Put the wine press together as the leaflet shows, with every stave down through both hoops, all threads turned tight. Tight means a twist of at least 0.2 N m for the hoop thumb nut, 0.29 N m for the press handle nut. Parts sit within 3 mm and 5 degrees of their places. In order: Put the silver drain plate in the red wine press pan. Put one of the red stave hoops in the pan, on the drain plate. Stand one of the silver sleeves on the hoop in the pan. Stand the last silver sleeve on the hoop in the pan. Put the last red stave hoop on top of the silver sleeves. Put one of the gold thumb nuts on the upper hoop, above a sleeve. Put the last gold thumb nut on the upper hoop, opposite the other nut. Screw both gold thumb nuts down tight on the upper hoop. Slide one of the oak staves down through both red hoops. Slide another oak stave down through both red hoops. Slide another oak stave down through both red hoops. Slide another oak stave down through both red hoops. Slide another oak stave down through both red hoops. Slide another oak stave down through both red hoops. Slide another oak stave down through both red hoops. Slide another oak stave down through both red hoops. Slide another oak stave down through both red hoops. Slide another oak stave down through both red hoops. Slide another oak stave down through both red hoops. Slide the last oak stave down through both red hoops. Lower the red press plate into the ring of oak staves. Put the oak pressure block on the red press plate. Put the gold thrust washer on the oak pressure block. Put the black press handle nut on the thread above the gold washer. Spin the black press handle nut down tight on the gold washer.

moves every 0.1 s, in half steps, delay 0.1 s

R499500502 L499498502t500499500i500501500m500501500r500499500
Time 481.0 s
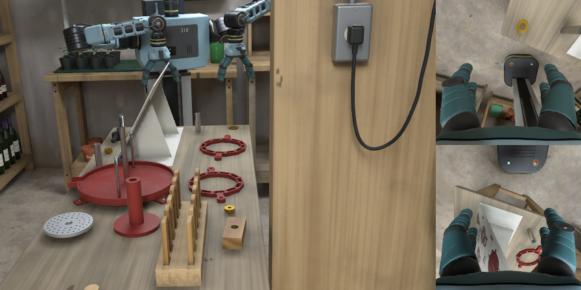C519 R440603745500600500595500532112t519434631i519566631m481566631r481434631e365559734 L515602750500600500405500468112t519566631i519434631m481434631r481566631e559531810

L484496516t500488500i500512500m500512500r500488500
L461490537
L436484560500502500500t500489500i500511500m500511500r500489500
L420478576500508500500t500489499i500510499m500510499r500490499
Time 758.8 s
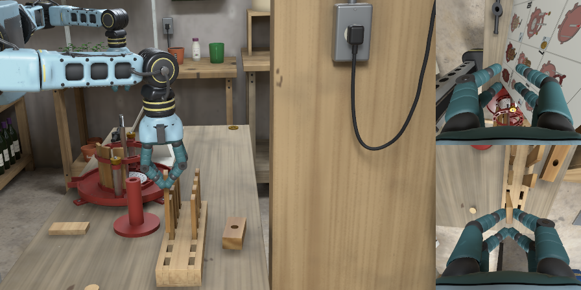C519 R470592480501600500598499518004t519491631i519512631m481505630r481495630e398534451 L415592668500600500599500517021t518519631i519482631m481481631r481519631e345534698

R497382527499444502500
R488392551499440502500e521474514
R480418580499438502500
R472446603500436500500
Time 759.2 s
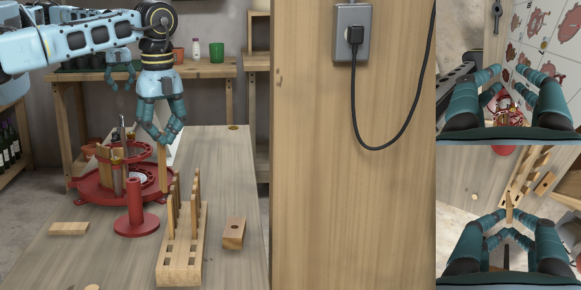C519 R469573487501600500586499551004t519491631i519512631m481505630r481495630e401531453 L415592668500600500599500517021t518519631i519482631m481481631r481519631e345534698

R466474615500434500500
R464490621499432502500
R463498623499432502500i501477488e546482533
R462500625501432503500
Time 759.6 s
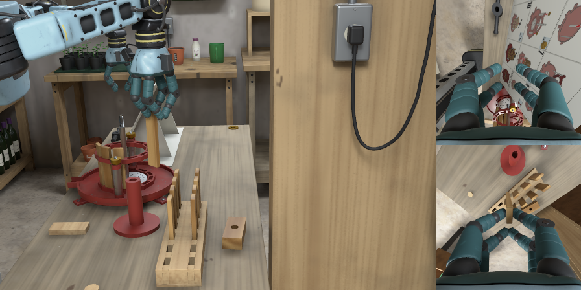C519 R464569508501600499559500581004t519491631i519512631m481505630r481495630e408528457 L415592668500600500599500517021t518519631i519482631m481481631r481519631e345534698

R461498624502432501500
R459498623502432501500
R459500621502434501500
R457500621502438501500i501477488
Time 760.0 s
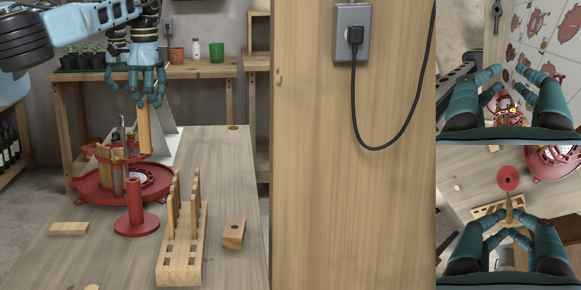C519 R457569530501600499522501598004t519491631i519511631m481505630r481495630e417525465 L415592668500600500599500517021t518519631i519482631m481481631r481519631e345534698

R457500623502440501500i501477488e558486571
R455500622502442501500i501477488e555482579
R456502620502444501500i501477488e552484586
R456504620502446501500i501477488e548488591
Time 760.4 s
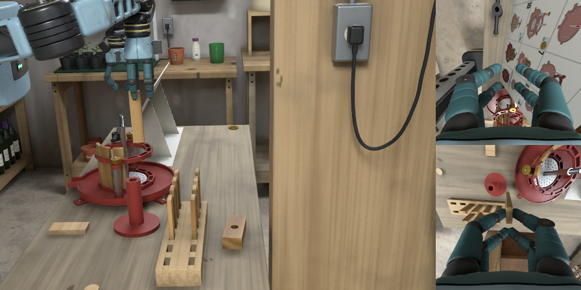C519 R450569551501600499486501599004t519491631i519511631m481505630r481495630e427522479 L415592668500600500599500517021t518519631i519482631m481481631r481519631e345534698

R454516618502450501500i501477488e545496596
R457528610502452501500i501477488e538506592
R468546580502462501500i501477488e527516569
R479556548502472501500i501477488
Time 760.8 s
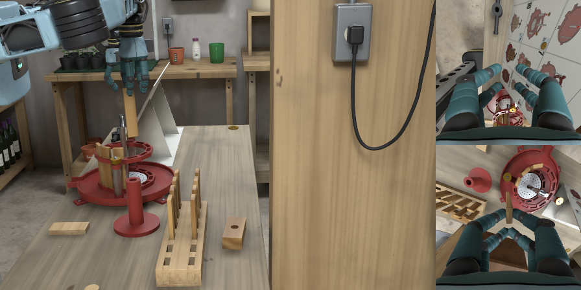C519 R443574571500600499458501591004t519491631i519511631m481505630r481495630e434523495 L415592668500600500599500517021t518519631i519482631m481481631r481519631e345534698

R489544519i502477488
Ri502477488
R496506499i502477488
Ri502477488
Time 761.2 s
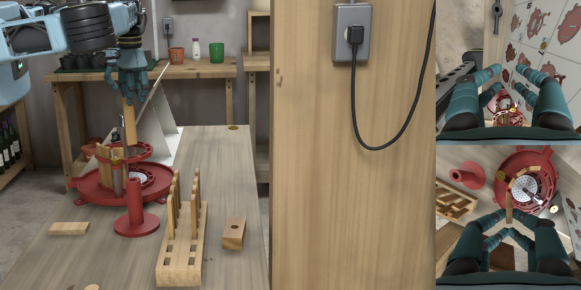C519 R442579573500600500453500588004t519491631i519511631m481505630r481495630e435525497 L415592668500600500599500517021t518519631i519482631m481481631r481519631e345534698

Ri502477488
Ri502477488
Ri502477488
Ri502477488
Ri502477488
Ri502477488
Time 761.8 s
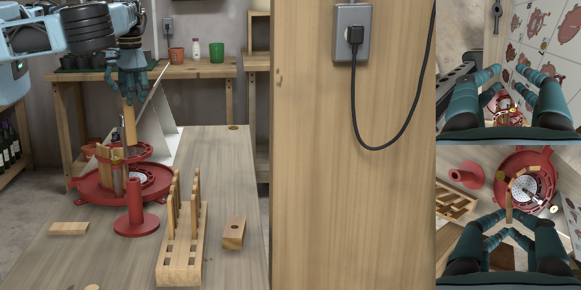C519 R442579573500600500453500588004t519491631i519511631m481505630r481495630e435525497 L415592668500600500599500517021t518519631i519482631m481481631r481519631e345534698

Ri502477488
Ri502477488
Ri502477488
Ri502477488
Ri502477488
Ri502477488
R498498495i502477488
Ri502477488
Ri502477488
R499500497i502477488
Ri502477488
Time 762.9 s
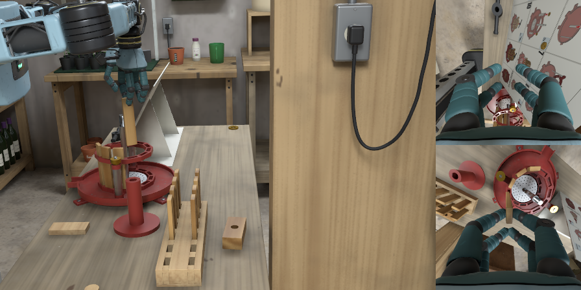C519 R442579573500600500453500588004t519491631i519511631m481505630r481495630e435525497 L415592668500600500599500517021t518519631i519482631m481481631r481519631e345534698

Ri502477488
R499508497502498501500i503477488
R497526497506496502500i503477488
R498540495507496505500i503477488
R498546495i503477488
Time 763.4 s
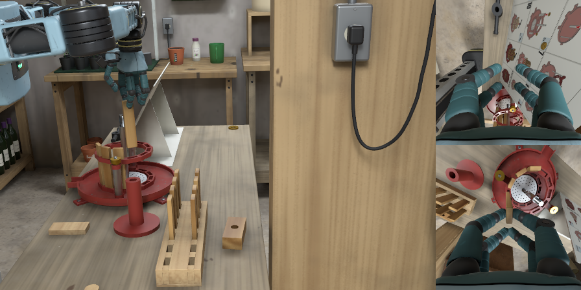C519 R442583573499600502451498587004t519491631i519511631m481505630r481495630e435528495 L415592668500600500599500517021t518519631i519482631m481481631r481519631e345534698

R499540496i503477488
R499530497i503477488
R498524499i503477488
R496520499i503477488
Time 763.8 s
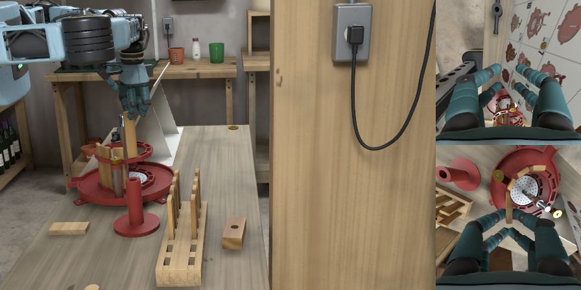C519 R442590573498600503451496587004t519491631i519511631m481505630r481495630e436531495 L415592668500600500599500517021t518519631i519482631m481481631r481519631e345534698

R497516497i503477488
Ri503477488
R499504497i503477488
Ri503477488
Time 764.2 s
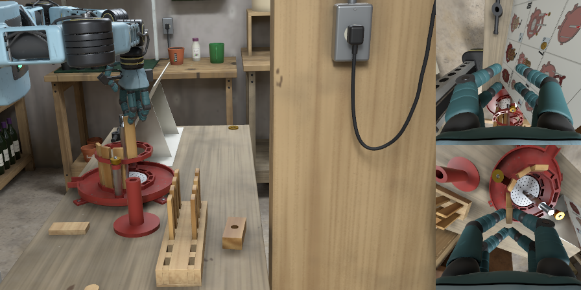C519 R442592573498600503451496587004t519491631i519511631m481505630r481495630e436532495 L415592668500600500599500517021t518519631i519482631m481481631r481519631e345534698

Ri503477488
R499498497t499513494i503477488
R499510497i503477488
R499530497i503477488
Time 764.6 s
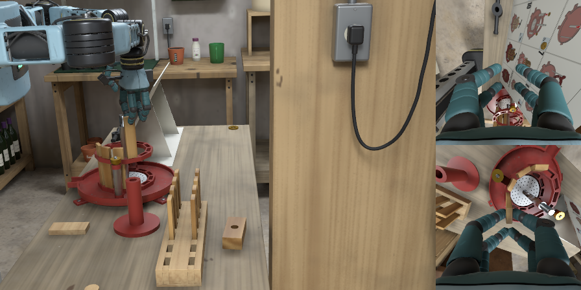C519 R442592573498600503451496587004t518491631i519511631m481505630r481495630e436532495 L415592668500600500599500517021t518519631i519482631m481481631r481519631e345534698

R498554499i503477488e502520505
R499568497i503477488e502524507
R499568497i503477488
R499560497i503477488
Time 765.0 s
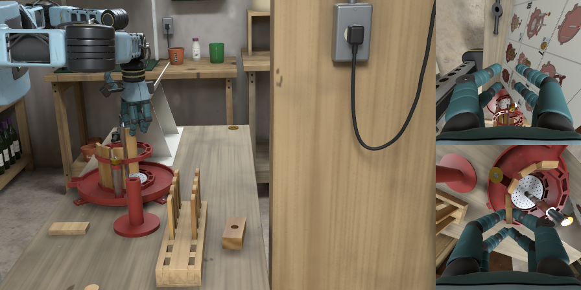C519 R442603573498600503451497587004t518491631i519511631m481505630r481495630e436536496 L415592668500600500599500517021t518519631i519482631m481481631r481519631e345534698

R499542497i503477488
R499522497i503477488
Ri503477488
Ri503477488
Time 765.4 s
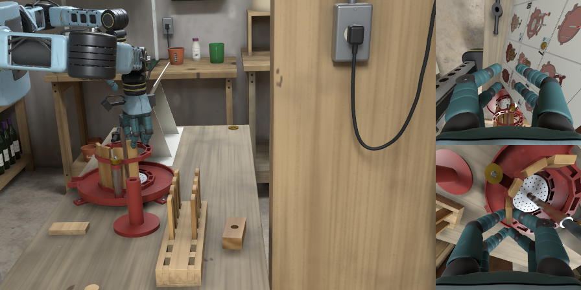C519 R442609573498600503451496587004t518491631i519511631m481505630r481495630e436539497 L415592668500600500599500517021t518519631i519482631m481481631r481519631e345534698

Ri503477488
Ri503477488
R496504499i503477488
R496514499i503477488
R496522499i503477488
R497524497i503477488
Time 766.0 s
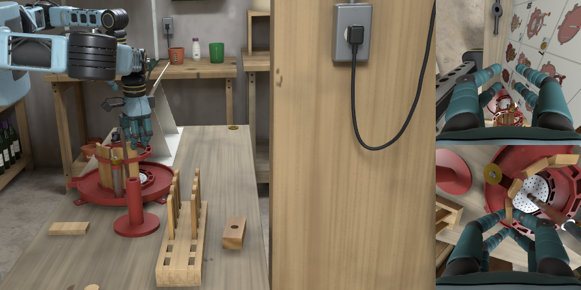C519 R442611573498600503451496587004t518491631i519511631m481505630r481495630e436540497 L415592668500600500599500517021t518519631i519482631m481481631r481519631e345534698

R497518497i503477488
R499510497i503477488
Ri503477488
Ri502477488
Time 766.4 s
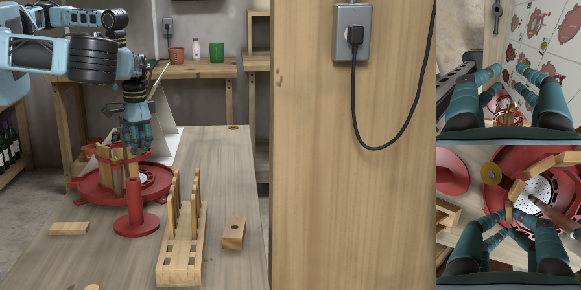C519 R442613573498600503451496587004t518491631i519511631m481505630r481495630e436541497 L415592668500600500599500517021t518519631i519482631m481481631r481519631e345534698

Ri502477488
Ri502477488
Rt500507497i501488495m500491496r500509496
Rt500499500i500499500m500501500r500501500
Rt500498500i500502500m500502500r500498500
Rt500496500i500504500m500504500r500496500
Rt500493500i500507500m500508500r500492500
Ri500507499m500508500r500492500
Rt501496500i500502500m500507501r500493501
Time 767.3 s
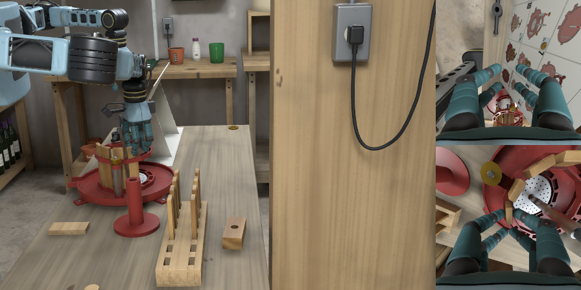C519 R442613573498600503451496587015t518485631i519517631m481511630r481489630e436541497 L415592668500600500599500517021t518519631i519482631m481481631r481519631e345534698

hold
R499488497i500498500r500497501
R499470496
R507448481500512500500t500499500i500501500m500502500r500498500
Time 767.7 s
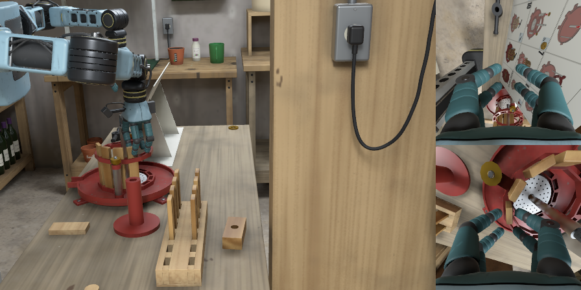C519 R442612573498600503451496587019t519483631i519518631m481516631r481484631e436540497 L415592668500600500599500517021t518519631i519482631m481481631r481519631e345534698

R518434455500530500500i500501500
R531426430500550500500e478462435 Le504498501
R539424412498564499500r500499500e470462422
R546428400498574499500e463466419
